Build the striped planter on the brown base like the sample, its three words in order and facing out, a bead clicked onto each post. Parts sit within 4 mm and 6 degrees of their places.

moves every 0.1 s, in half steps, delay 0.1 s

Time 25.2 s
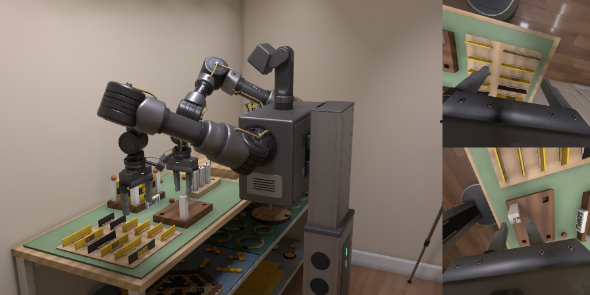C514 R464645654500600500414500552038e494544702 L433641596500600500455500411110e438548539

R504496584500548500500e519498574
R507500600500558500500
R510500616500568500500
R509500624500572500500
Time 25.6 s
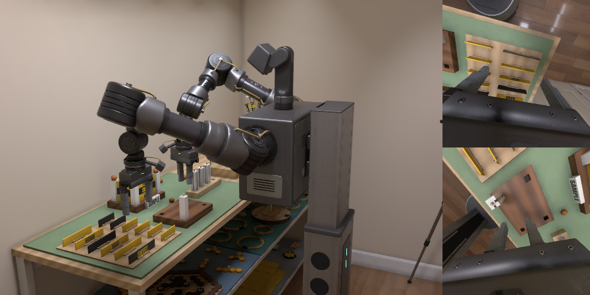C514 R465644673500600500439500579038e499544719 L433641596500600500455500411110e438549539

R511500628500576500500
R509500627500574500500e549508590
R509500630500574500500e553506583
R508502620500570500500
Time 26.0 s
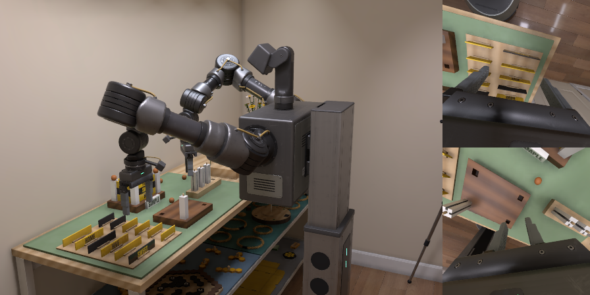C514 R467644696500600500482500598038e507546735 L433641596500600500455500411110e438549539

R508504610500566500500
R507508594502556499500
R506512574502544499500
R505512554503532500500
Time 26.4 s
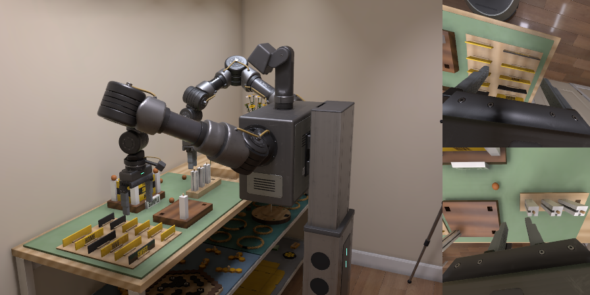C514 R469645721500600499533501594038e518550751 L433641596500600500455500411110e438548539

R503510534501520502500
R500504518500510500500
R501502507500504500500
hold
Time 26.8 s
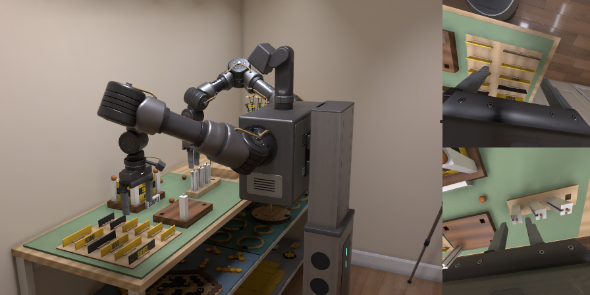C514 R469647728500600500545500589038e520551753 L433641596500600500455500411110e438548539

hold
R499498498500500500500
hold
hold
hold
